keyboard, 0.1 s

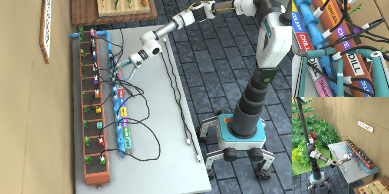R -191 1426 1268, -80 37 -48, -60 -41 69, 29, tips 0 -21 199, 17 12 199, -17 10 199. Base. Camera 2294, 0 78 62, 100 0 0

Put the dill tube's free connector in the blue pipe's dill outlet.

> z16 index 1 0 0 middle -1 1 0
